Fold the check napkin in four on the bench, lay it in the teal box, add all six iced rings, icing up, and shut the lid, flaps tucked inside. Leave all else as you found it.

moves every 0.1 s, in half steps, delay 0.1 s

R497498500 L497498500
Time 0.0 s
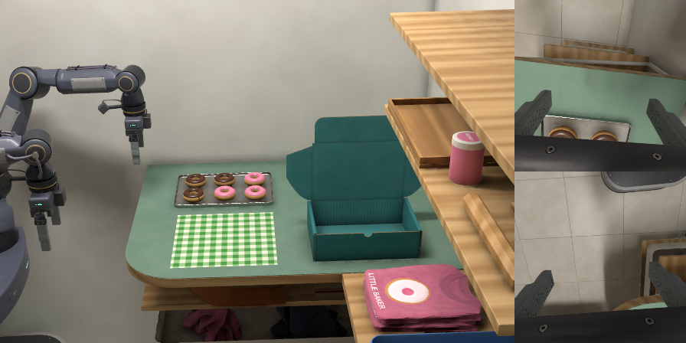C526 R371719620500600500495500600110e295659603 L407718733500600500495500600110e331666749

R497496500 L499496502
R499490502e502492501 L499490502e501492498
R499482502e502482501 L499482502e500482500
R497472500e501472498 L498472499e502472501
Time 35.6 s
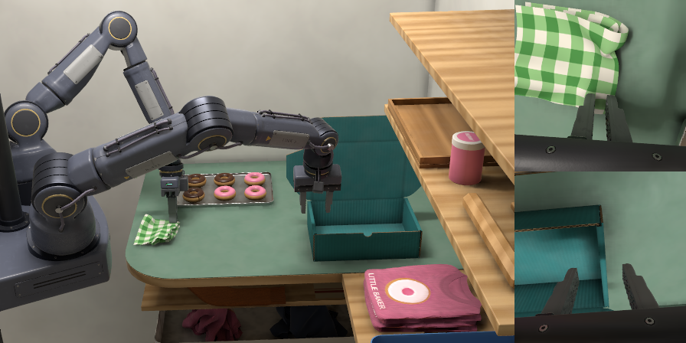C526 R530718642499597526400500498050e469635585 L436746682500597474498526597012e404620715

L498476506
L496450515500498500528
L488430532503496500500
L483424548507494501500e434446507
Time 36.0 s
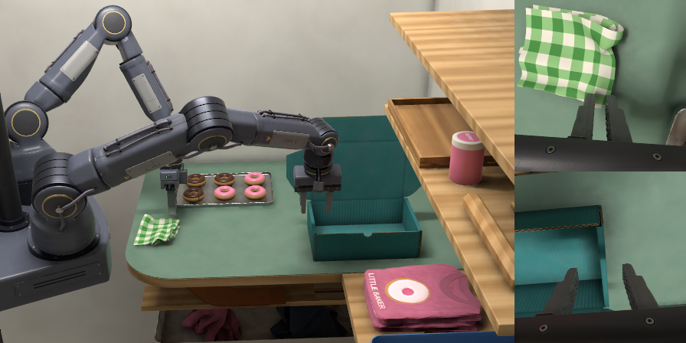C526 R531718642499597526400500498050e469635585 L435740684500597474498526597012e401616716

L476428566514490502500e432444500
L467438577517488501500e436448493
L464446582519486503500e439454488
L461448583519486503500
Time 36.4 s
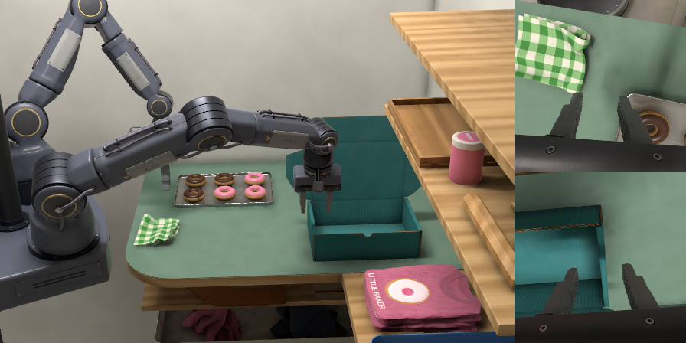C526 R530718642499597526400500498050e469635585 L430726698501599484490516598040e387605716

L464448582519484503500
L465452578519486503500
L474464559514490502500
L480476539509492502500
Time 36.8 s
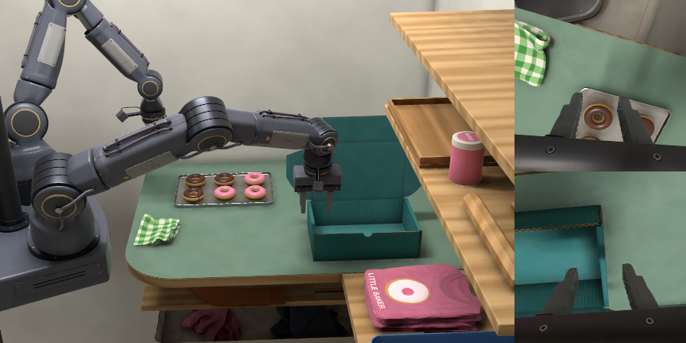C526 R530718642499597526400500498050e469635585 L423716715501600497480503598040e374597713

L489488519
hold
hold
hold
hold
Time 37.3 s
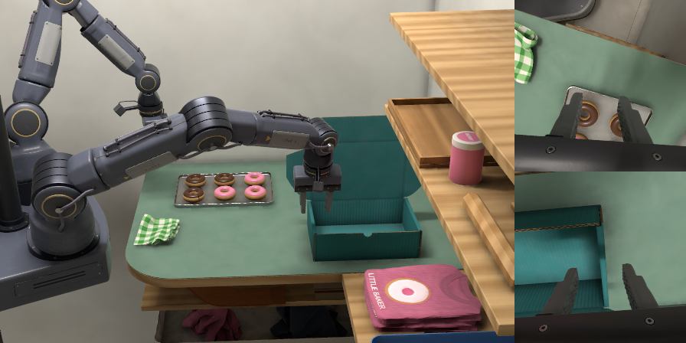C526 R530718642499597526400500498050e469635585 L421713719500600500477500597040e371595712

hold
hold
L500500497
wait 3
L494510474496504499472
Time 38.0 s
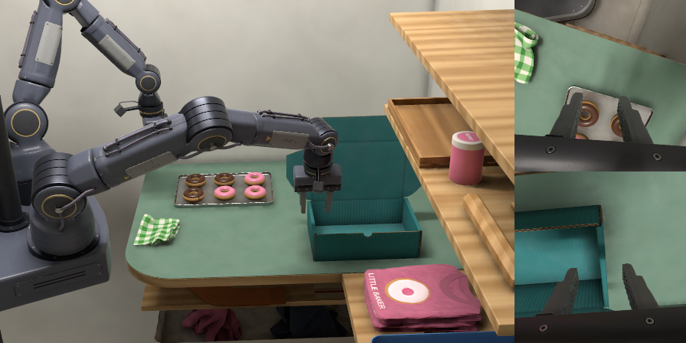C526 R530718642499597526400500498050e469635585 L422714718500600500477500597040e371595712

L491524445488508498500
L486534420483512499500
L485540406479514498500
L486544396477516496500
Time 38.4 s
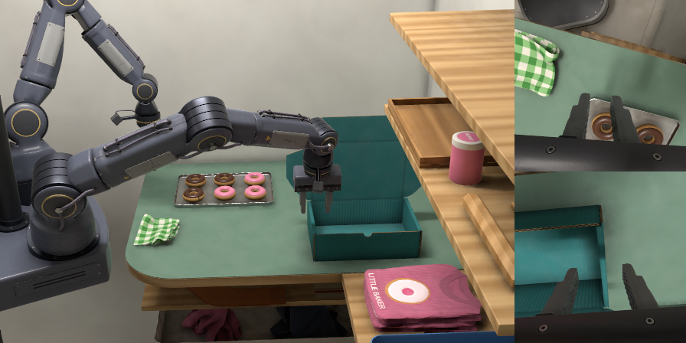C526 R530718642499597526400500498050e469635585 L420719706500600491483509598016e373596713

L486544399477516496500
L485546401477516496500
L487546410477514496500
L488550440486510498500
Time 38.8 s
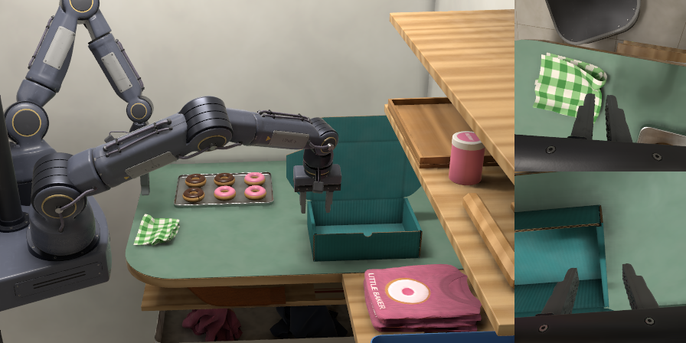C526 R530718642499597526400500498050e469635585 L417729686501597475495525597012e381602716

L492552475496504499500
L496554499503502500500
L498552509506500500500
L499546510
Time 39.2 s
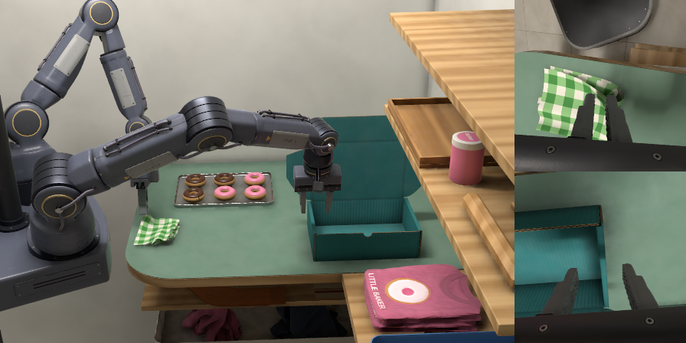C526 R530718642499597526400500498050e469635585 L416740681500596472499528596012e393610718

L498536509504500498500
L498520506
hold
hold
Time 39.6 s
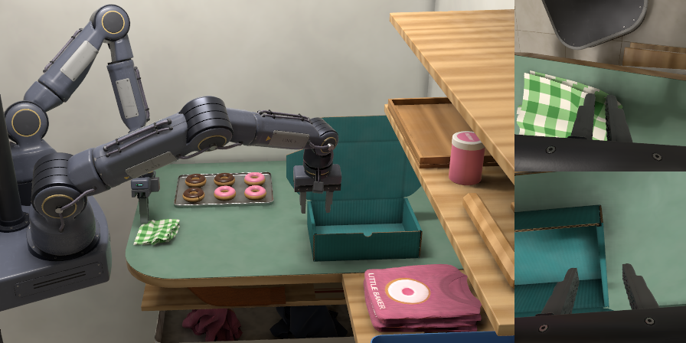C526 R530718642499597526400500498050e469635585 L416747682500597474499526597012e399616717

hold
hold
L498470509
L500438521502498501528
L502418544507494501500
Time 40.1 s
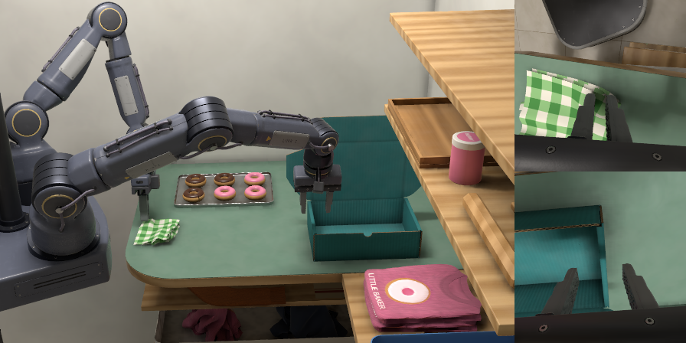C526 R531718642499597526400500498050e469635585 L416743683500597474498526597012e397614717

L505416565512490502500
L511422586517486501500
L515432597521482502500
L515436599523482504500
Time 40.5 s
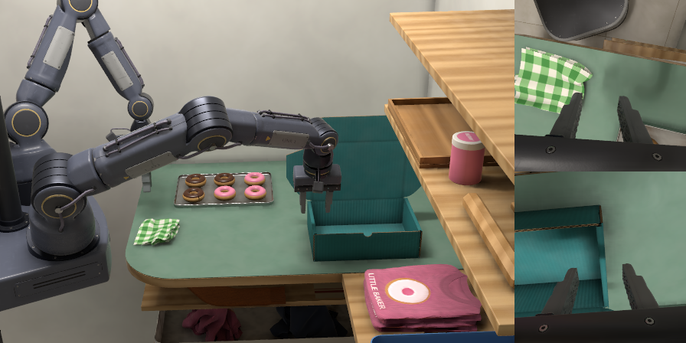C526 R530718642499597526400500498050e469635585 L418726698501599484490516598040e381601715

L514438598523482504500
L509452579519486503500
L506466555512490502500
L502482528507496501500
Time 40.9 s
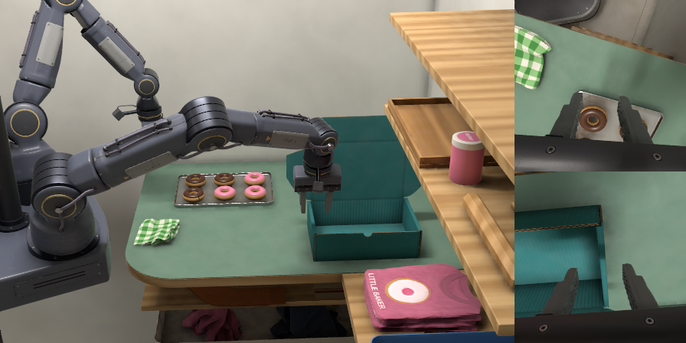C526 R530718642499597526400500498050e469635585 L421715716500600498479502598040e372595711

hold
hold
hold
R497518510
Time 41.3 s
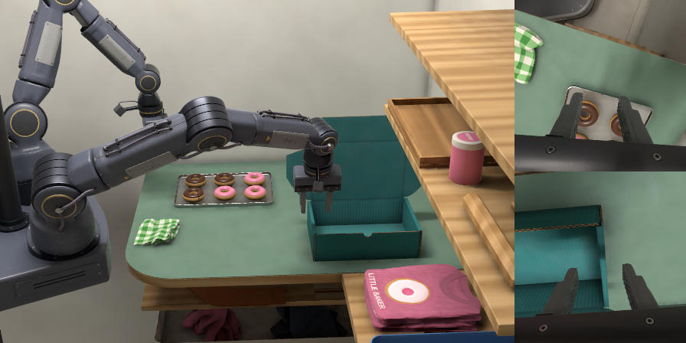C526 R530718642499597526400500498050e469635585 L422713719500600500478500597040e371595711

R496536520500502500500
R495550525
R496552520
R497552513
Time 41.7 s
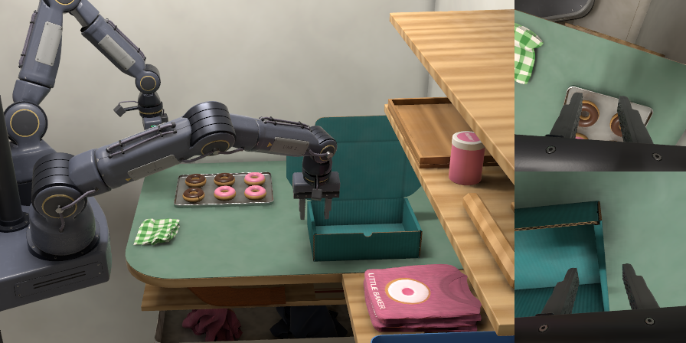C526 R530726646499597526400500499050e471638588 L422714719500600500478500597040e371595711

R499544504
R498536499
R498528499
R497516500
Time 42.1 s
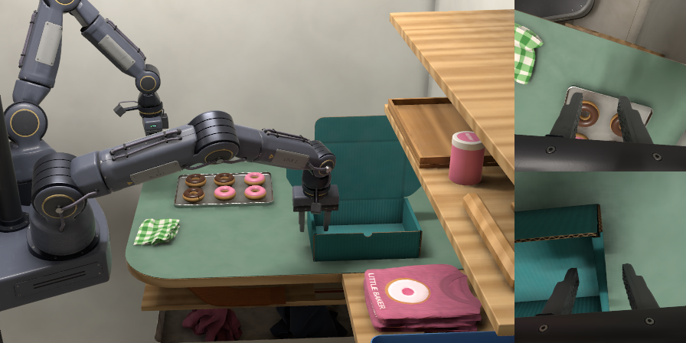C526 R530735647499597526400500499050e473644590 L422714719500600500478500597040e371595711

hold
hold
R497498497500500500496
hold
R498498499
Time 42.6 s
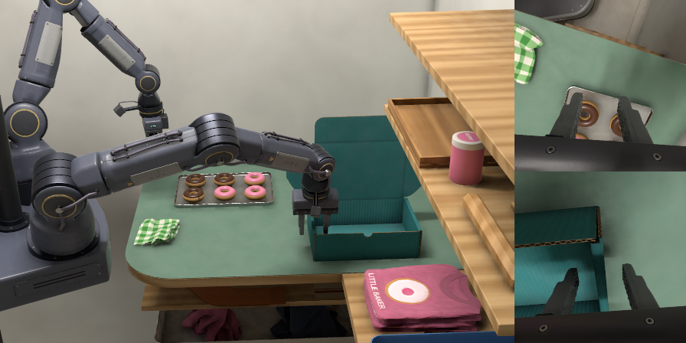C526 R530736647499597526400500499049e473646590 L421714719500600500478500597040e371595711

R500498500500500500496
R497498500
R497498500500500500496
hold
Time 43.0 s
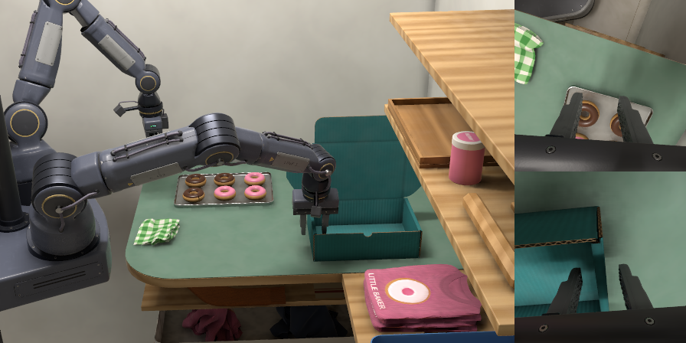C526 R530736647499597526400500499038e473646590 L422714719500600500478500597040e371595711

R498498499501500498496
hold
R498498499500500500496
hold
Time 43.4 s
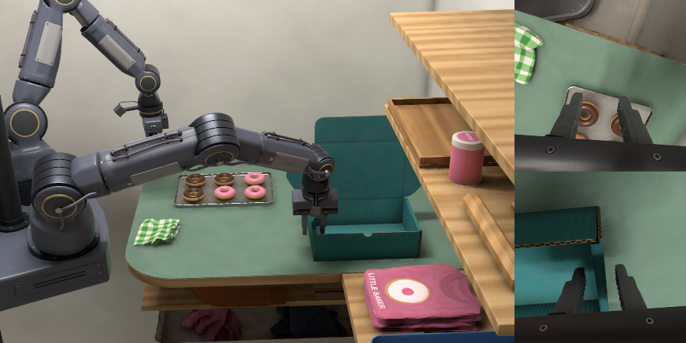C526 R530736647500597526400500499030e473645590 L421714719500600500478500597040e371595711

R497498500500500500496
hold
R498498499500500500496
hold
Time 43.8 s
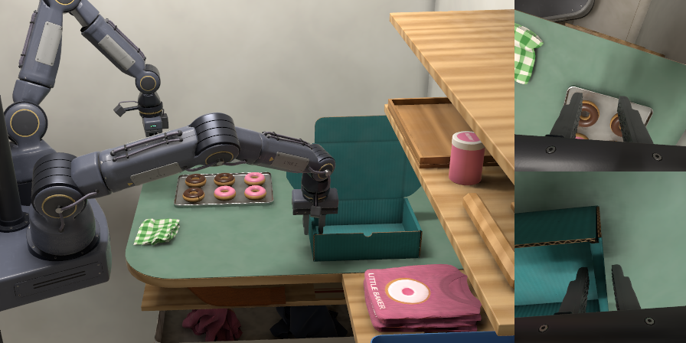C526 R530736647499597526400500499022e473645590 L421714719500600500478500597040e371595711

R498498499500500500496
hold
R497498500500500500496
hold
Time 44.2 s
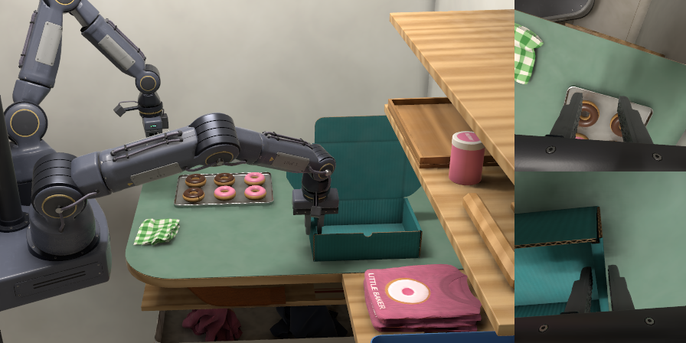C526 R530736647499597526400500499014e473646590 L422714719500600500478500597040e371595711

R498498499500500500496
R498498499
R498498499500500500497
hold
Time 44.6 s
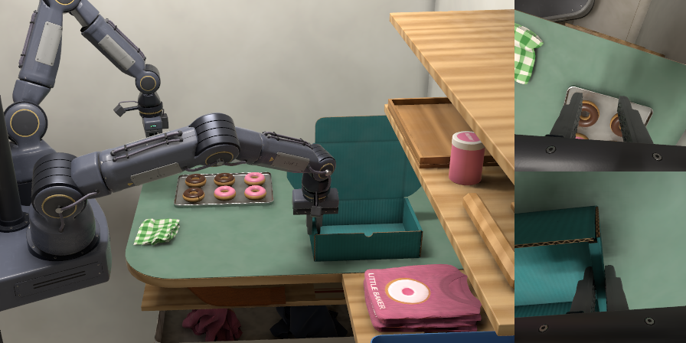C526 R530736647499597526400500499010e473646590 L421714719500600500478500597040e371595711

hold
R494498500500502500500
R478498510500510500500
R456496521500518500500
R435496534500528500500
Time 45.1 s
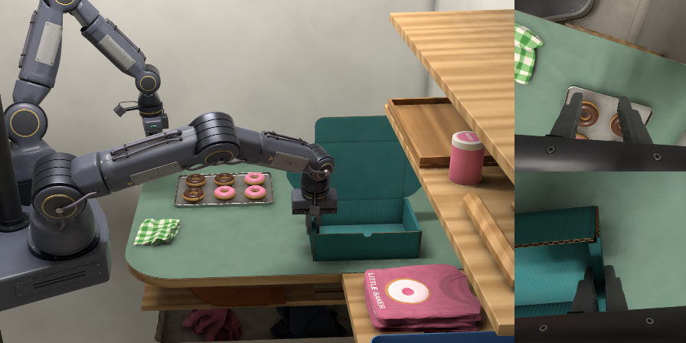C526 R529736648500597526400500501009e472644590 L422714719500600500478500597040e371595711

R424496540500534500500
R420496542500538500500
R424496540500536500500
R427496540500536500500
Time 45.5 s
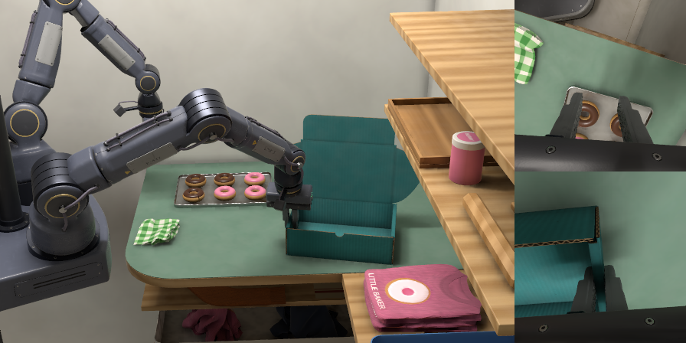C526 R514736655506597525403500525009e468632595 L421714719500600500478500597040e371595711

R432498540500536500500
R432498540500538500500
R435498539500538500500
R438498539500536500500
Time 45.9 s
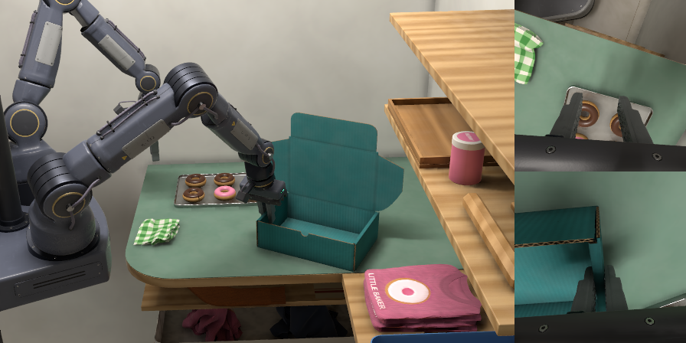C526 R500736664513597522413500550009e459623607 L421714719500600500478500597040e371595711

R439498538500536500500
R442498535500536500500e447484565
R445498534500538500500
R450498531500538500500
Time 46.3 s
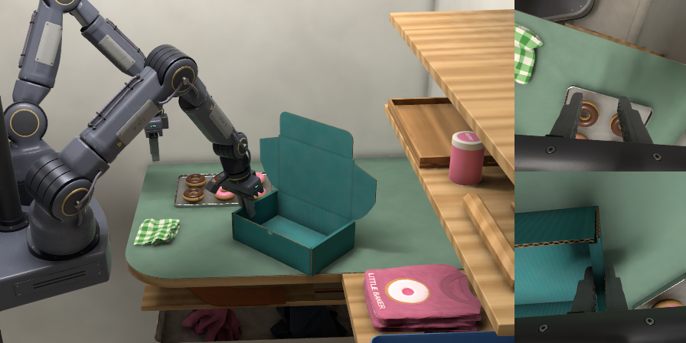C526 R487736672519597518430500571009e448617622 L421714719500600500478500597040e371595711

R450498531500538500500
R451498527500536500500
R455498525500536500500
R458498522500538500500
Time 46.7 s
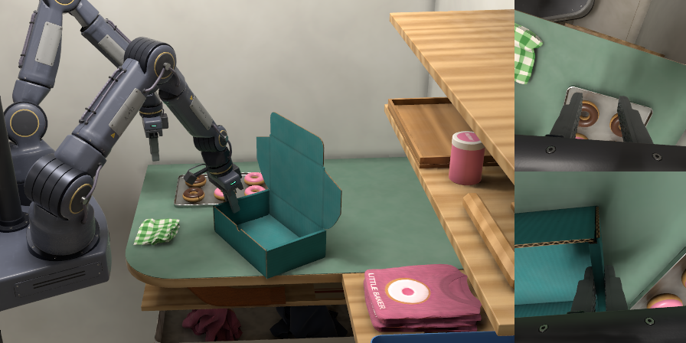C526 R477736679523597513451500587009e435616634 L421714719500600500478500597040e371595711

R458498522500538500500
R459500518500536500500
R459500515500536500500
R465500510500532500500
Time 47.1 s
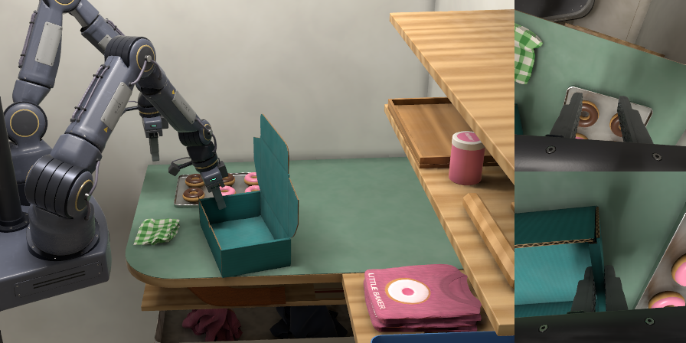C526 R469736684525597506477500597009e423617644 L421714719500600500478500597040e371595711

R471500509500528500500
R483500504500518500500 L500498497
R490500502500510500526
hold
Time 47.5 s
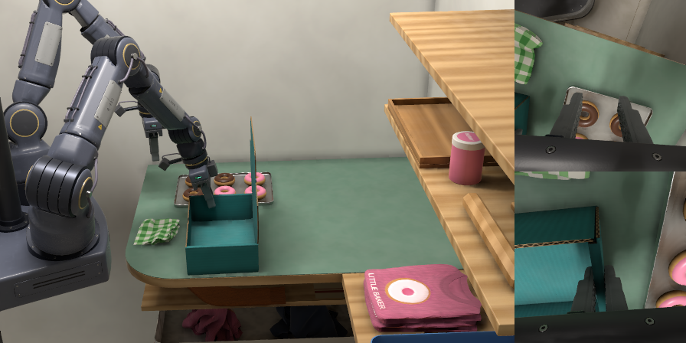C526 R463736686526597501497500600009e415618648 L421714719500600500478500597040e371595711

hold
hold
hold
hold
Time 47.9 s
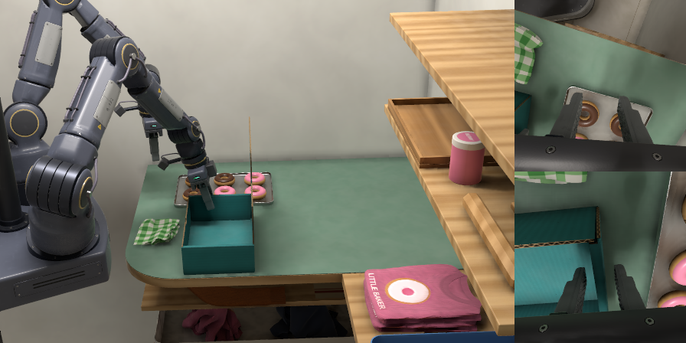C526 R462736686526597500499500600035e415619649 L421714719500600500478500597040e371595711

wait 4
R500498494
hold
hold
R500500497
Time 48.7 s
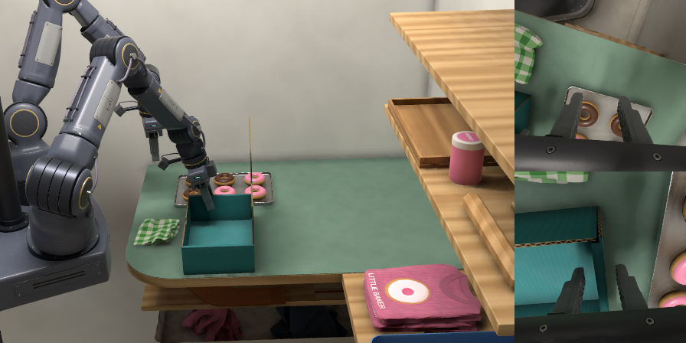C526 R463736686526597500499500600035e415618649 L421714719500600500478500597040e371595711

hold
R500494497
R500468497
R498440493500498500500
R499426476499492502500
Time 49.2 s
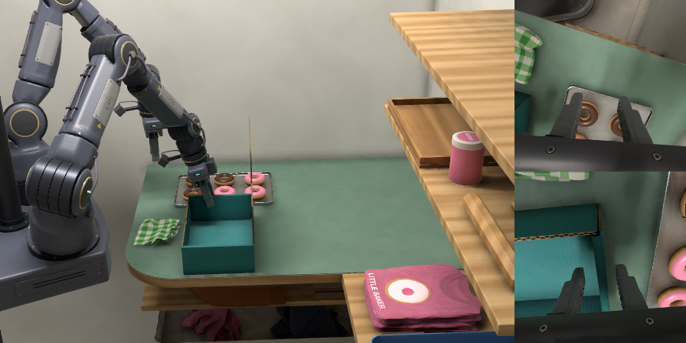C526 R463732686526597500498500600035e414617648 L421714719500600500478500597040e371595711

R501426456499484504500
R503442434498474506500
R503462419495466509500
R501476412494462510500
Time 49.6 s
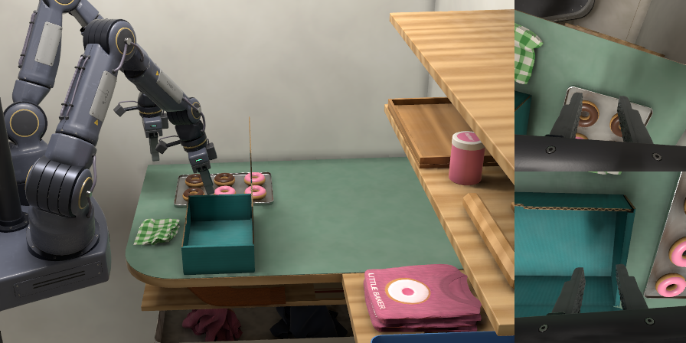C526 R463719676523597502484501599035e416605635 L421714719500600500478500597040e371595711

R502478408494462510500
R502478408495462509500
R502478408495462509500
R502478408495462509500
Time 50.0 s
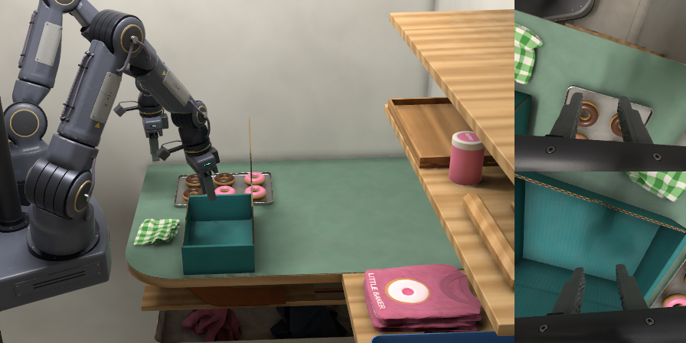C526 R464715657515599504457503590035e423597618 L421714719500600500478500597040e371595711

R501478409494462510500
R501478406494462510500
R501478406494462510500
R501478406494462510500
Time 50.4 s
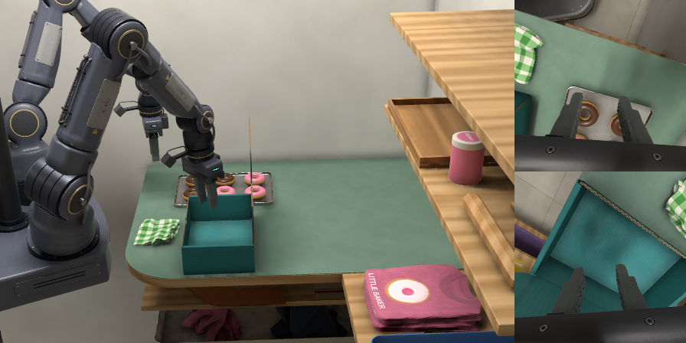C526 R464710638507600503434502575035e428592598 L422714719500600500478500597040e371595711

R503478410495464509500
R501482430496472507500
R499488452496482505500
R500494479
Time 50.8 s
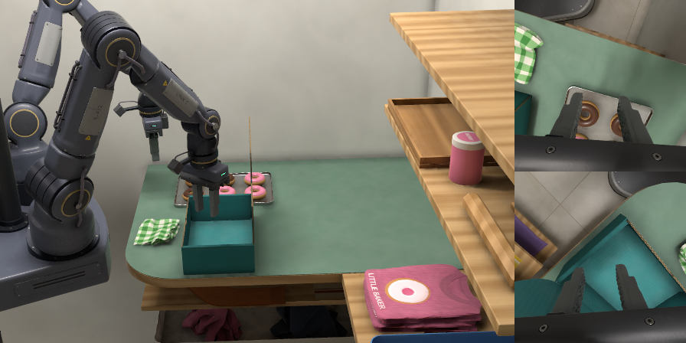C526 R465706621500600501419500558035e427591583 L422713718500600500478500597040e371595711

R498498493497496500500
R498500499500498500500
hold
hold
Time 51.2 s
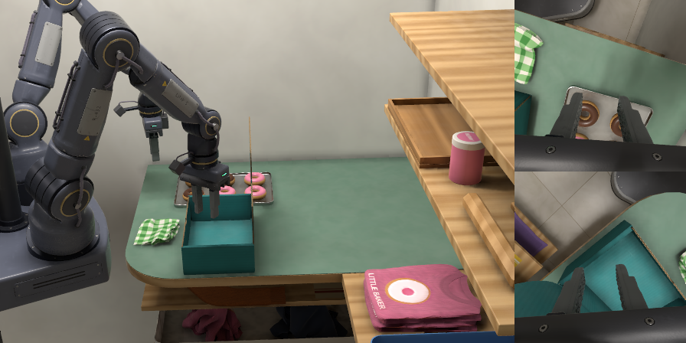C526 R465706620500600500417500556035e427590581 L422714719500600500478500597040e371595711

hold
hold
R499498502
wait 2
R497500500
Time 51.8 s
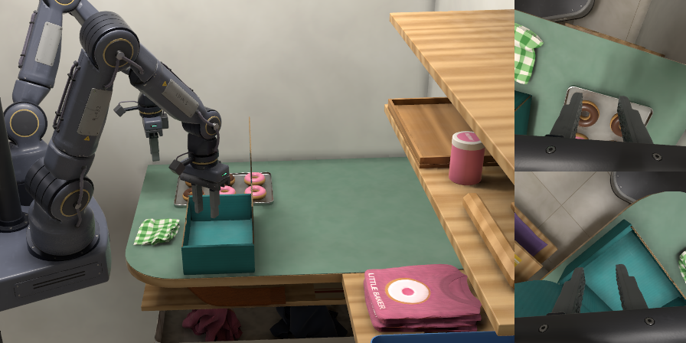C526 R465706620500600500417500556035e427590581 L422714719500600500478500597040e371595711

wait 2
B499502496
B498508485
B496516470
B495524455
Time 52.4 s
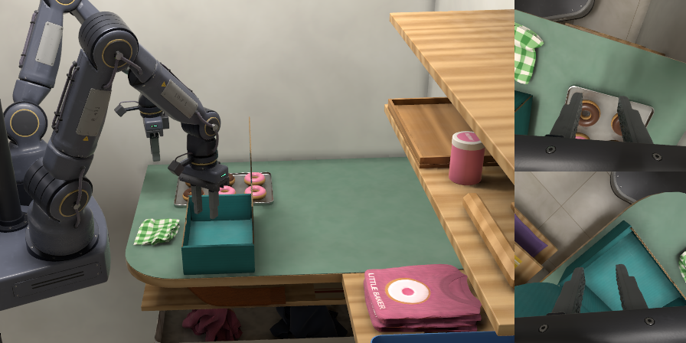C526 R464706619500600500418500557035e425590581 L422713718500600500479500598040e372595711

B493531441
B493537432
B492539428
B493538428
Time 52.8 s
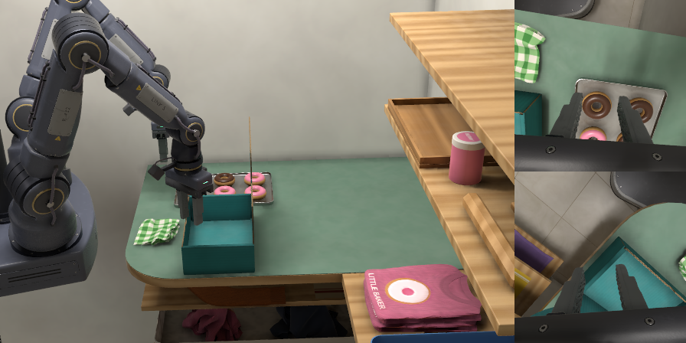C526 R454706612500600500428500569035e410590581 L429713716500600500495500600040e379595718

B493535433
B493532439
B494526452
B496519464
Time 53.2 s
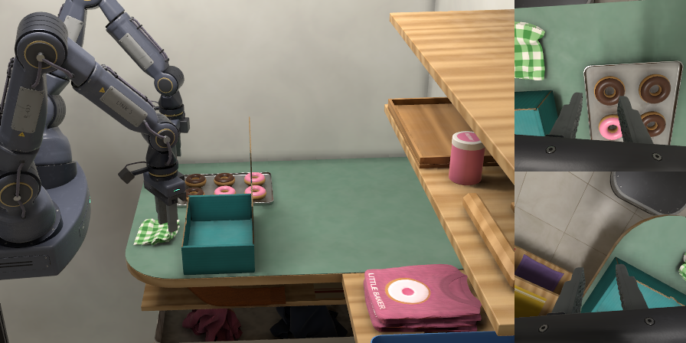C526 R442706606500600500443500582035e393590583 L437714713500600500515500599040e388595724

B498510480
hold
hold
hold
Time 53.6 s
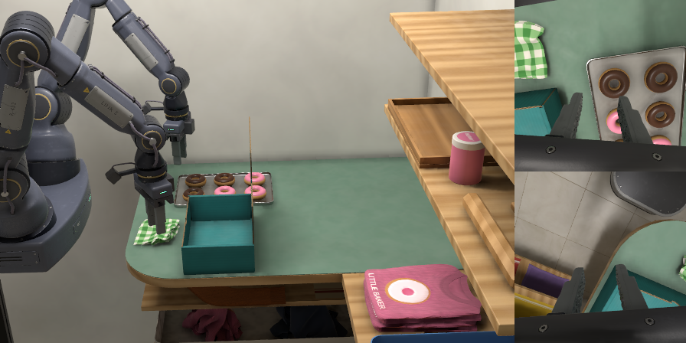C526 R437706604500600500449500586035e386590585 L440714712500600500521500598040e392595725

hold
hold
hold
hold
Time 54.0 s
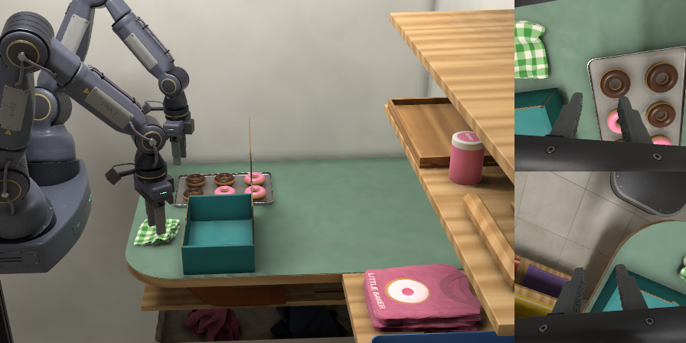C526 R437706604500600500449500586035e386590585 L440714711500600500521500598040e391595725

L495506475500496500500
L491516448500492500500
L489524423500490500500
L487528410500488500500
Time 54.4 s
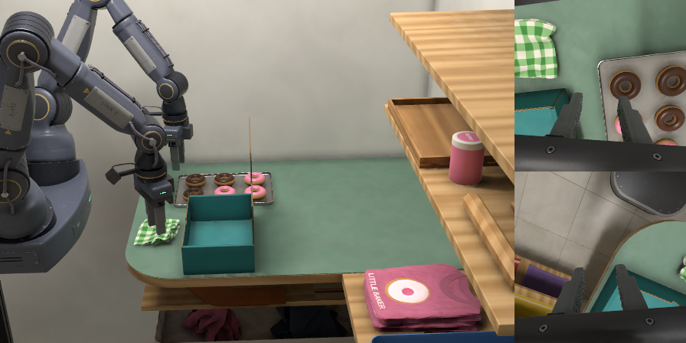C526 R437706604500600500449500586035e386590585 L439716704500600500518500598040e394595723

L485530403500486500500
L485530403500486500500
L486530402498486499500
L486530405498486499500
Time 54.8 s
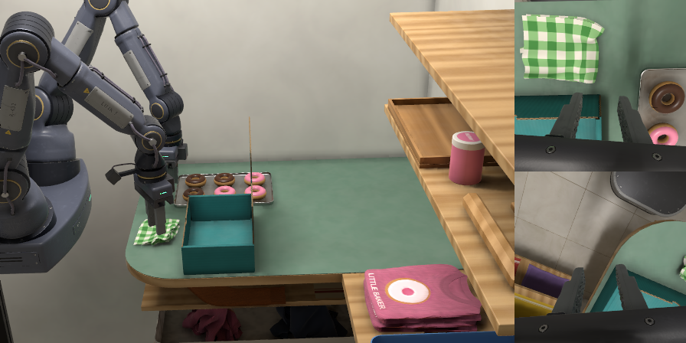C526 R437706604500600500449500586035e386590585 L437722684500600501508499600040e401597709

L487538413500486500500
L488544427500488500500
L493550449
L495552469498498499500
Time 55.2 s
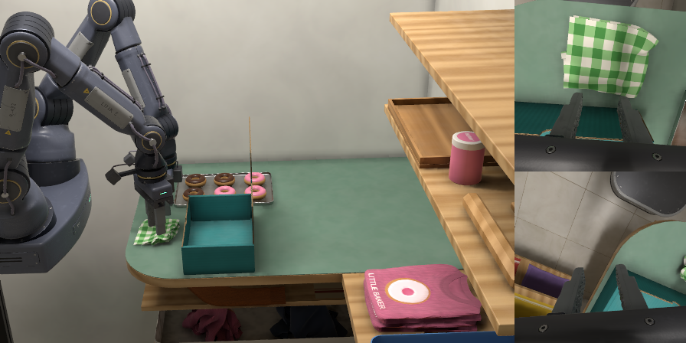C526 R437706604500600500449500586035e386590585 L434731667500600501499499600040e407602693

L497554485
L498552493
L498548496
L500538497
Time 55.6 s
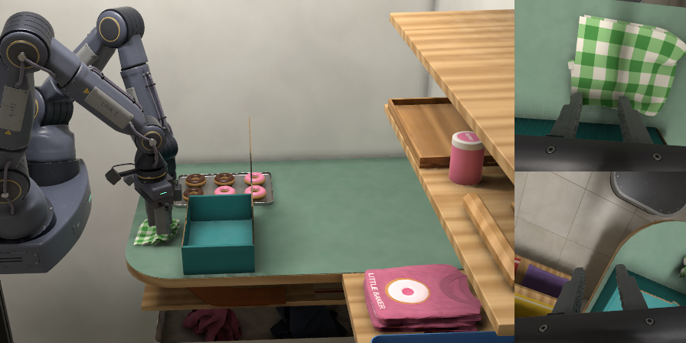C526 R437706604500600500449500586035e386590585 L434742664500600500498500600040e413610684

L498520499
hold
hold
hold
hold
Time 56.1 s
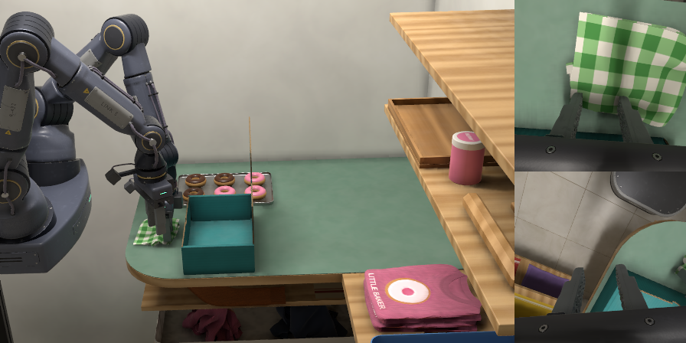C526 R437706604500600500449500586035e386590585 L434746663500600500498500600040e416614681

hold
L496474507
L496448517497500500500
L488440539489500501500
L478450563479500500500
